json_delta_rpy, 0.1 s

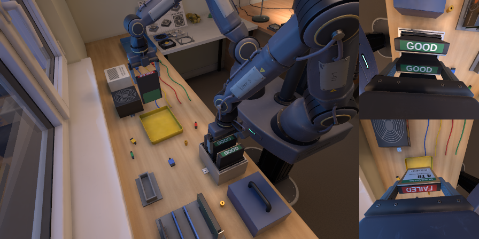R 473 -333 268, 0 0 -100, -100 -4 0, 101. L 314 64 138, 0 0 -100, 100 0 0, 101. Base. Camera 603 446 751, -22 -67 -71, -91 40 -9

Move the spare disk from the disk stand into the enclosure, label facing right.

{"right": {"position": {"x": -0.5, "y": 0.0, "z": -0.2}, "grip": 0.83}, "left": {"position": {"x": 0.1, "y": -0.2, "z": -1.2}, "grip": 0.83}}
